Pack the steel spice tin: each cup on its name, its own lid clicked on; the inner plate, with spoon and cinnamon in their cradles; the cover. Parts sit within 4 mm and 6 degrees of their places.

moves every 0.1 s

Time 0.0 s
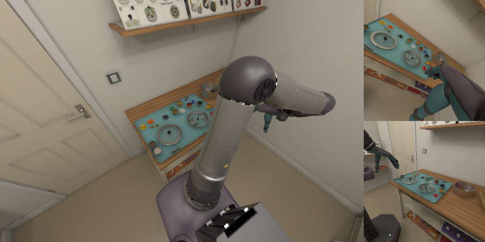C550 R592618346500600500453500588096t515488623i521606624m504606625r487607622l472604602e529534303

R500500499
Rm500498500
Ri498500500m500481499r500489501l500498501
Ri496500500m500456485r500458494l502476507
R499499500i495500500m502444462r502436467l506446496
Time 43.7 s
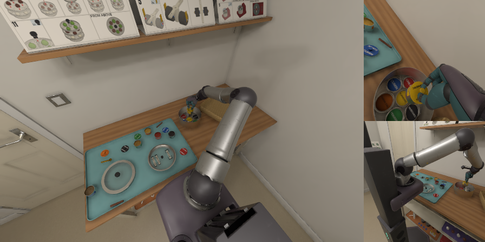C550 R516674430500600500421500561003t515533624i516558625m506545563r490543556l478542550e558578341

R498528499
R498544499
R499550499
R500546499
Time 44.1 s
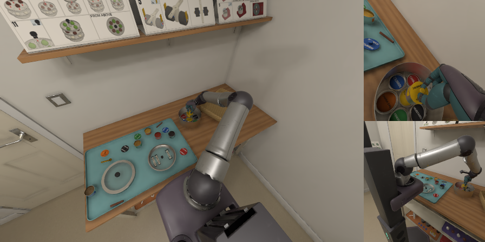C550 R516687430500600500421500561003t515533624i516558625m506545563r490543556l478542550e559585344

R500537499
R500528499
R500521498
R500513498
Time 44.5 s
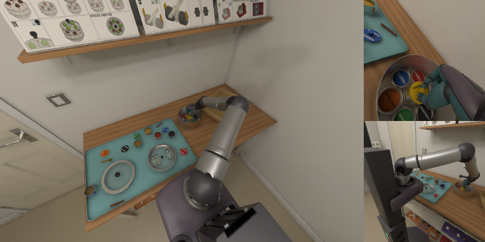C550 R516696430500600500421500561003t515533624i516558625m506545563r490543556l478542550e559592347

hold
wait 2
R499499498t500506499i501495499
R500496498t500501500i500501500
Rt500498500i500502500
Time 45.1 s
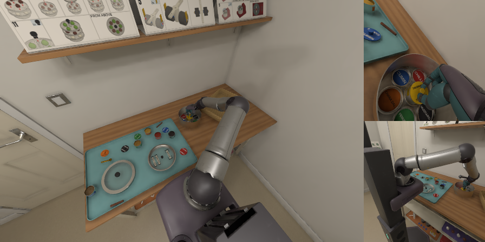C550 R516696430500600500421500562004t515532624i516558625m506545563r490543556l478542550e559593347

R500496498t500496500i499504500
Rt500493500i499507500m500500502r500499502l500499501
Ri499507500m500497504r500496504l500499503
Rt500497500m500500505r500499505l501498506
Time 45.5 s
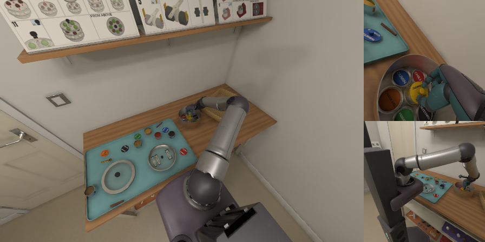C550 R516696430500600500421500561013t515527624i515565625m506544564r490542557l478541552e559592347

Rm500498505r500499503l501499504
R499496499i500501500m500500507r500500506
R499484499m500500505r500499505l500500502
R497469498t500502500i500499500m500501505r500499505l500499504
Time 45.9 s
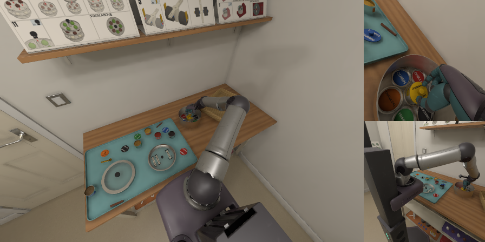C550 R516695430500600500421500561015t515526624i515568625m506543572r490540564l479540556e559592346

R488456492500499500500t500501500i500499500m500500502l500500502
R476452484500497500500m500500502l500500502
R459462474500495500500
R447477467500492500500
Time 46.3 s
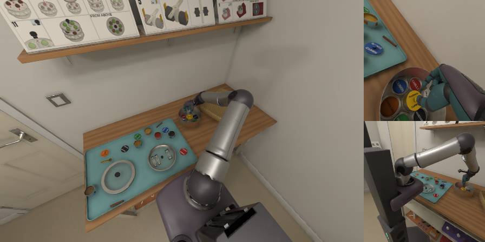C550 R510682427500600500420500560013t515527624i515567625m506543574r490540566l478539559e557581343

R439491462500491500500l501500501
R435499460500490500500
R435505460500490500500
R436511461500490500500
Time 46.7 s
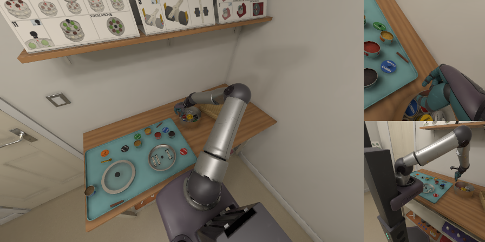C550 R491680415500600500414500551013t515527624i515567625m506543574r490540566l479539560e551574343

R438520462500490500500
R441527463500490500500
R447531466500491500500
R455530471500492500500
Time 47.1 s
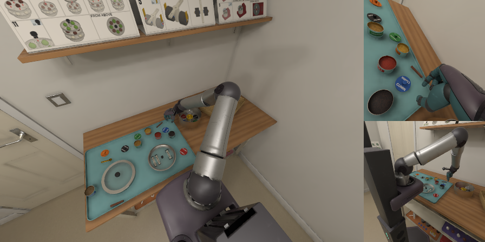C550 R472687404500600500409500542013t515527624i515567625m506543574r490540566l479539560e543576348

R470521481
hold
R494504495
hold
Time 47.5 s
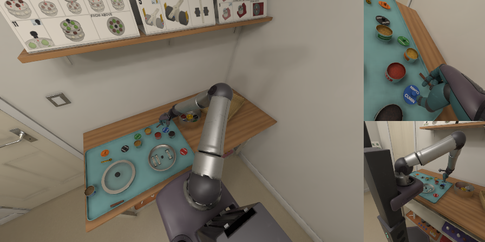C550 R465693400500600500407500538013t515527624i515567625m506543574r490540566l479539560e539579350

hold
hold
R500512499
R500524500
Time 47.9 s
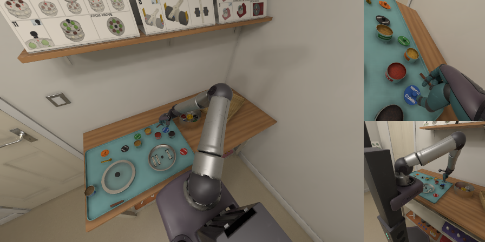C550 R464694400500600500407500538013t515527624i515567625m506543574r490540566l479539560e538580351

R501534499
R501533499
R501524499
hold
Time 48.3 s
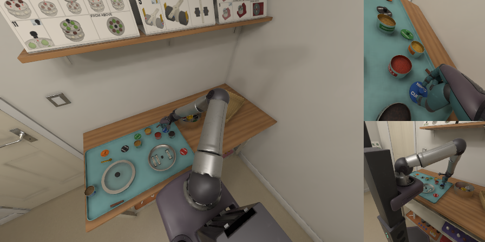C550 R464704399500600500407500538013t515527624i515567625m506543574r490540566l479539560e539588354

hold
Rt500504500i500495500
hold
Rt500504500i500495500
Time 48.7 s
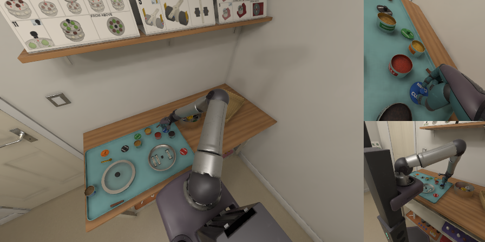C550 R464704400500600500407500538009t515530624i515564626m506543574r490540566l479539560e539589354

Rt500504500i501494500
Rt500499500i501494500
Ri501494500
Ri501493500
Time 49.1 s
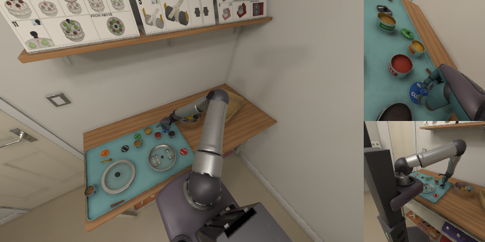C550 R464704400500600500407500538006t515529624i516558626m506543574r490540566l479539560e539589354

Ri501494500
Ri501493499
Rt500505499i500495498r500500499
Rt501511498i501493497m500500497r500500498l500500498
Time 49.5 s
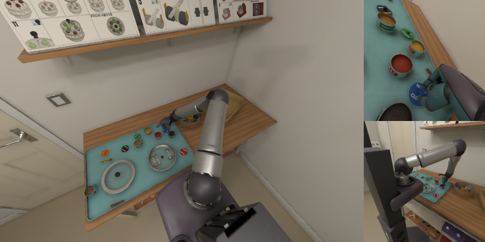C550 R464704400500600500407500538006t515528625i516554626m506543574r490540566l479539560e539589354

Rt501515496i501490496r500500497
Ri502490496m500500497r500500497l501500497
Ri502488496m500500497r500500497
Rm500500497r500500497l501500497
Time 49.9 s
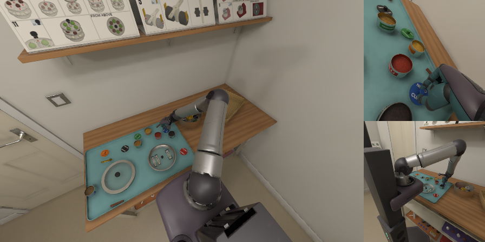C550 R464704400500600500407500538004t515530624i516554626m506543570r490540563l479539557e539589354

Rm500500497r500500497
hold
R500500499m500500497r500500497l500500498
hold
R500498499
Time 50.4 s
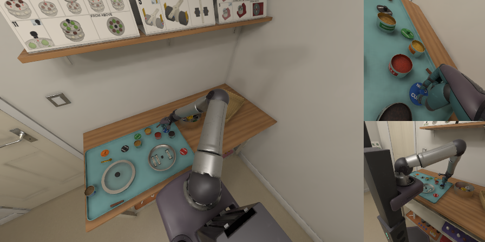C550 R464704400500600500407500538004t515530624i516554626m506544566r491539559l479540553e539589354

R500486499t502513497m500500497r499501498l500501498
R499471498
R492456491
R484451480m500501499r500502499l500501499
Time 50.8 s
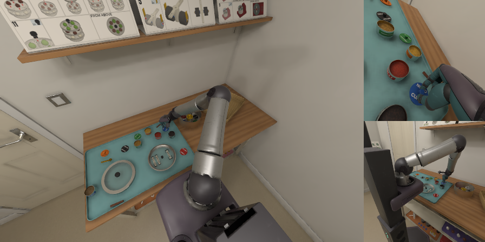C550 R463696399500600500407500538004t515530624i516554626m507544564r490540557l479541552e538583352

R471460466
R461475455
R455488448
R452495445r500501499
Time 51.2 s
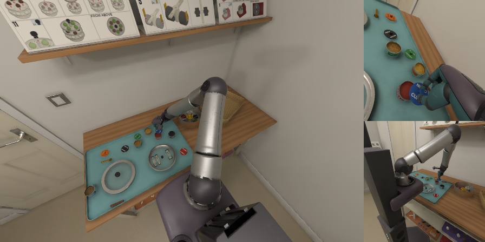C550 R452688386500600500407500538004t515530625i516554626m506545563r490542556l478541551e530571348

R452497444
R452498443
R452498444
R452499444
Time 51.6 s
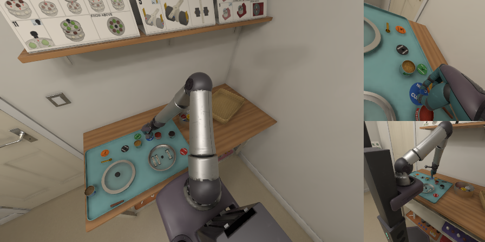C550 R438687371500600500407500538004t515530625i516554626m506545563r490543556l478541551e514565345

R452499444
R452498444
R452498443
R452498444
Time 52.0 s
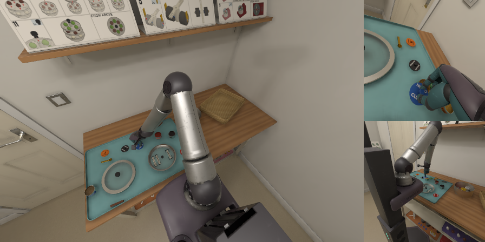C550 R421687351500600500407500538004t515530625i516554626m506545563r490543556l478541551e495560338

R452498443e443494466
R452498444e446495462
R452498444e447497457
R452498444e447497451
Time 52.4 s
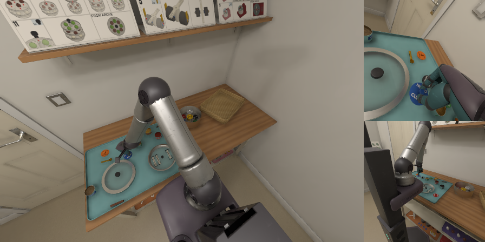C550 R406687334500600500407500538004t515530625i516554626m506545563r490543556l478541551e478558327

R452498444e449498446
R452497444e452500441
R453498444e455502436
R453498444e458504430
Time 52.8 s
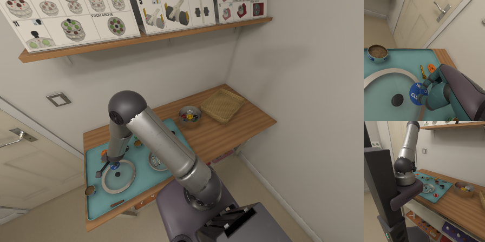C550 R392687320501600500407501538004t515530625i516554626m506545563r490543556l478541551e462558310

R452498444e461507422
R452498444e465511412
R454498445e469517400
R455498446e475526388
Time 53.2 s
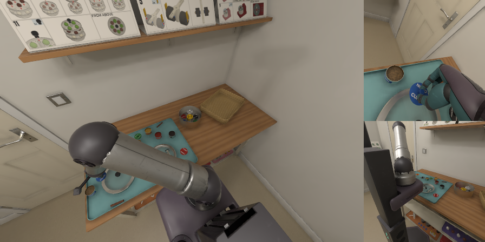C550 R376687301501600500408501538004t515530625i516554626m506545563r490543556l478541551e451561284

R457496449e483534387
R461495453e490540397
R471495465501499501500e496533426
R484496479e499522457
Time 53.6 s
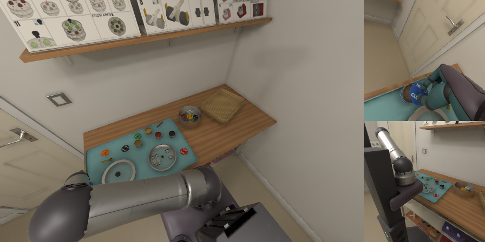C550 R364686288501600500407501538004t515530625i516554626m506545563r490543556l478541551e446571254

Re500511481
hold
hold
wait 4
R503499501
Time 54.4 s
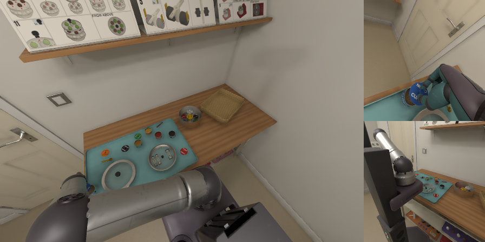C550 R363686287500600500407500537004t515530625i516554626m506545563r490543556l478541551e446573249

hold
hold
hold
hold
R502510500
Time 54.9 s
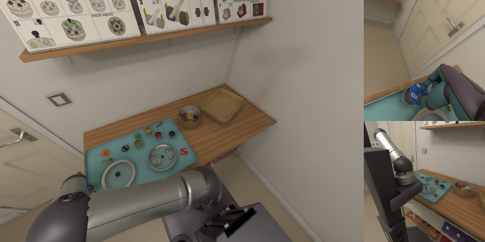C550 R363686287500600500407500537004t515530625i516554626m506545563r490543556l478541551e446573249

R502520501
R501527501
R501525500
R501521500
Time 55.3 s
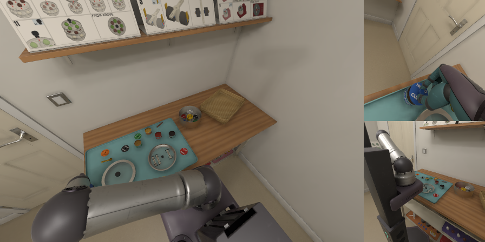C550 R363693287500600500407500537004t515530625i516554626m506545563r490543556l478541551e443576254

R502516500
R502514500
R502512500
R502512500i502490496
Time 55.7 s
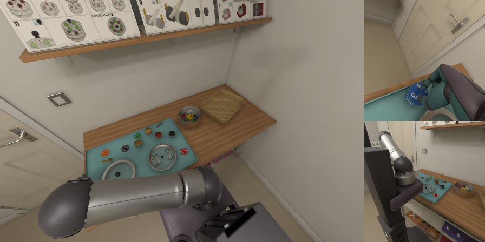C550 R362696287500600500407499537004t515530625i516554626m506545563r490543556l478541551e441577257

R502510500
R502501500t501513496i502488495
R502489499
R502474499
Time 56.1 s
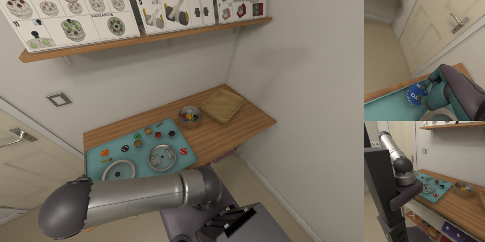C550 R363696287500600500407500537004t515530624i516554626m507545563r490543556l478541551e441577256

R502458500e517485471
R502451500e519484470
R503455500e517487474
R502469500e512492482
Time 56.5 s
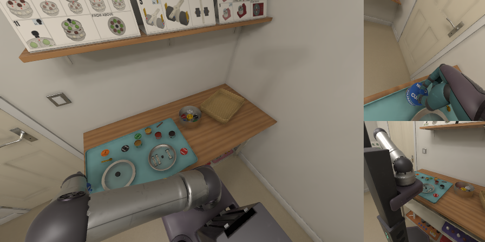C550 R363684287500600500407500537004t515530624i516554626m507545563r490543556l478541551e447572249

hold
R501493500
hold
hold
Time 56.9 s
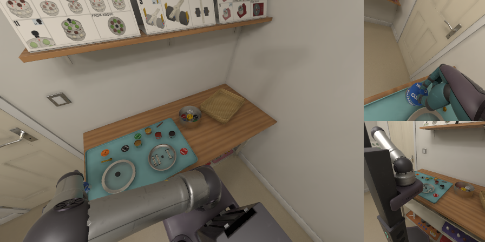C550 R363680287500600500407500537004t515530624i516554626m507545563r490543556l478541551e449571246

hold
R512498510500501500500
R524498522500502500500
R538497537499503500500
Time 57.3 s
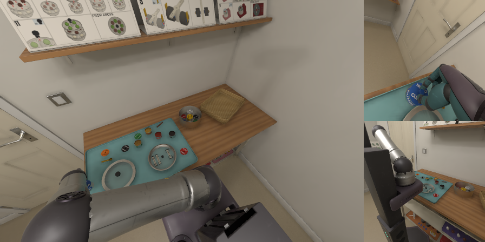C550 R367679291500600500408500538004t515530624i516554626m507545563r490543556l478541551e449568249

R547497547499504500500
R553497552500504500500
R555496553500504500500
R555495552500504500500
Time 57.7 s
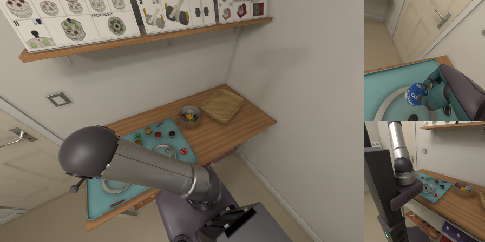C550 R382679306500600500410500543004t515530624i516554626m507545563r490543556l478541551e455555277

R555494551500504500500
R555494551500504501500
R555495552500504500500
R556495553500504500500
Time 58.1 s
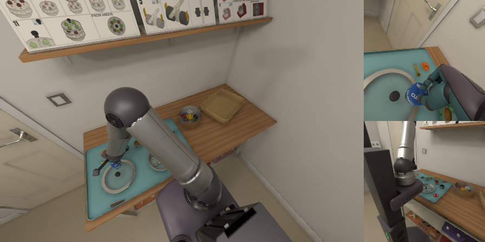C550 R399678322500600500412500547004t515530624i516554626m507545563r490543556l478541551e467550302

R556495554500504500500
R556496553500505500500
R556496553500505500500
R556496553500505500500
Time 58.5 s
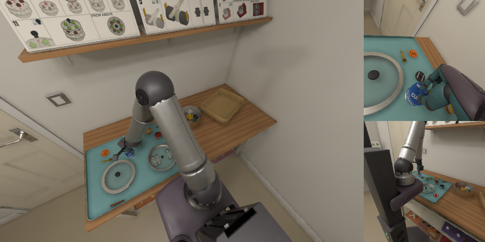C550 R416676339500600500414500551004t515530624i516554626m507545563r490543556l478541551e481548316

R556496553500504500500
R556496554500504500500
R556497554500504500500
R556497553500505500500
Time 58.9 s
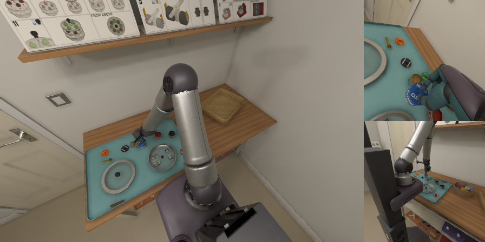C550 R433676355500600500416500555004t515530624i516554626m507545563r490543556l478541551e498548326

R556496553500505500500
R556496553500505500500
R556496553500504500500
R556496553500504500500
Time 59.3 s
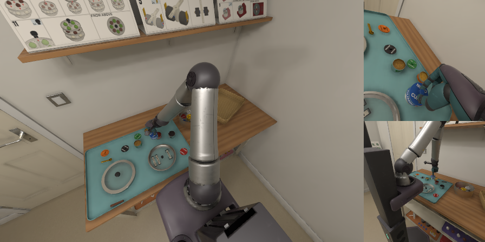C550 R450675372500600500419500559004t515530624i516554626m507545563r490543556l478541551e515550332

R556496553500504500500
R555496554500505500500
R555496553500505500500
R555496553500505500500
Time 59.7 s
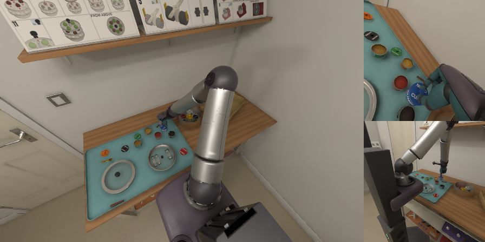C550 R466674389500600500422500563004t515530624i516554626m507545563r490543556l478541551e530554335

R555496553500505500500
R556497553500505500500
R555497553501504500500e531520507
R555498552501504500500e527521508
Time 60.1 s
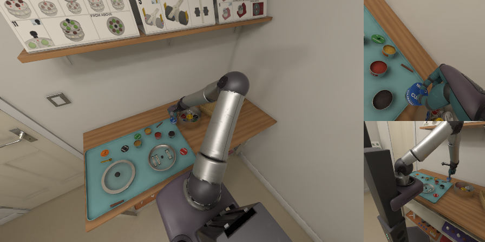C550 R484673405500600500425500566004t515530624i516554626m507545563r490543556l478541551e541560336

R554499552501504500500e523522509
R551500548500504500500
R544501542500504500500
R530500528
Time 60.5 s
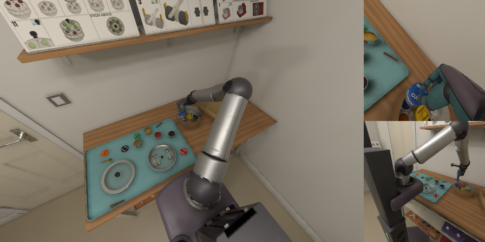C550 R499673420500600500428500570004t515530624i516554626m507545563r490543556l478541551e548567339

hold
R506499504
hold
hold
R500499499t502512497
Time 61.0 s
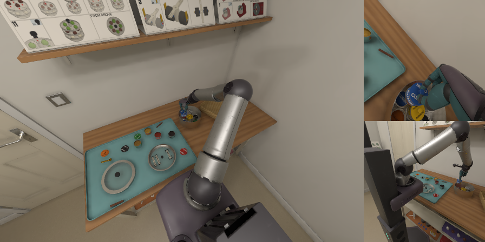C550 R502673423500600500429500570004t515530624i516554626m507545563r490543556l478541551e549569340

hold
R499499498
R498499498
hold
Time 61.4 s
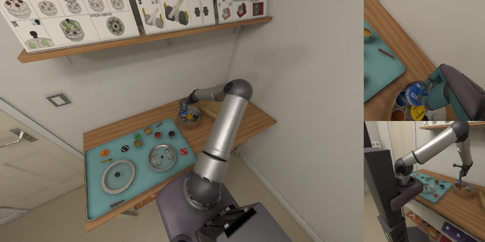C550 R502674423500600500429500570004t515530624i516554626m507545563r490543556l478541551e549569340

hold
hold
hold
R499512499
R499527499
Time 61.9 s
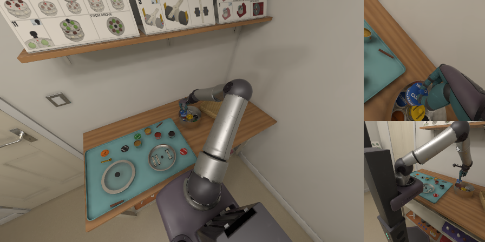C550 R501674423500600500429500570004t515530624i516554626m507545563r490543556l478541551e549569340

R499544499
R500551499
R500547499
R500537499
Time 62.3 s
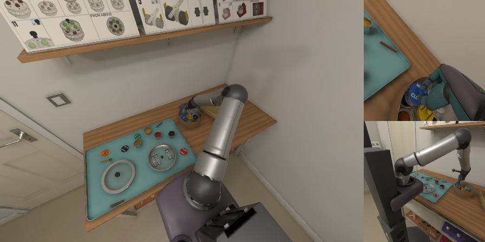C550 R501688423500600499429500570005t515530624i516554626m507545563r490543556l478541551e551578345

R500527499
R500520498
R500513499
hold
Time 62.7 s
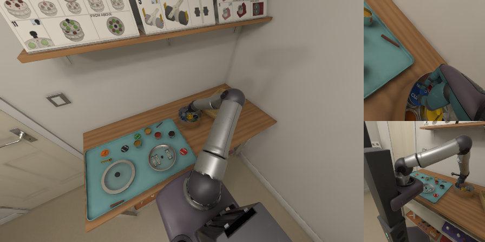C550 R501696423500600500429500570005t515530624i516554626m507545563r490543556l478541551e552584348

hold
hold
R501498498t501510498i501491497
R501496497t500503499i500497499
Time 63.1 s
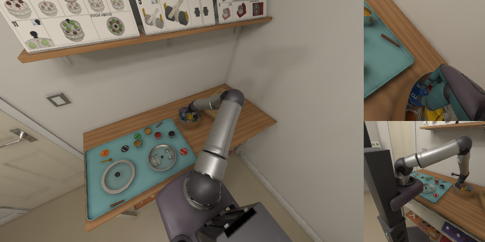C550 R501696423500600500429500570005t515530625i516554626m507545563r490543556l478541551e552585348

R501495497t500499500i500501500
Rt500497500i500503500
Rt500495500i499505500
Rt500491499i499514499m500500502r500500503l500500503
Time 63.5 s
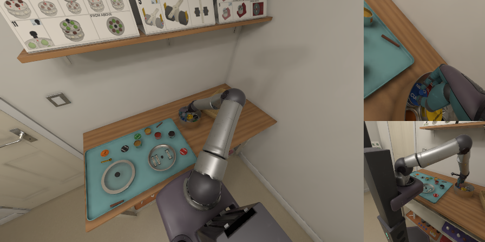C550 R501695422500600500429500570011t515526625i516558626m507545563r490543556l478541551e552583347

Rt500495500m500499507r500499503l500499503
Rt500501500i499509500m500499505r500498507l501498506
Rr500499504l500499504
Rt500504500i500499500m500499504l500500503
